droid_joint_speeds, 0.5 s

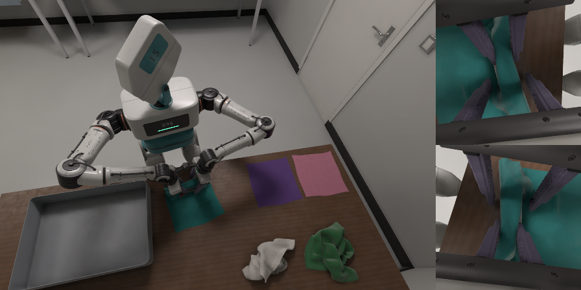R joints 113 26 -112 116 107 -55 -8, 367 -8 834, -1 27 -96, 100 1 -1, 32. L joints 95 38 -94 120 95 -72 -8, 367 48 835, 0 -28 -96, -100 -1 0, 73. Torso joints 248. Base. Camera 752 -38 1888, -46 23 -86, 35 93 6

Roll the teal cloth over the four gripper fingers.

[0.00, 0.00, 0.00, 0.00, 0.00, 0.00, 0.00, 0.81, -0.07, -0.01, -0.05, 0.00, -0.09, 0.05, 0.01, 0.43, 0.000, 0.000, 0.000, 0.000]
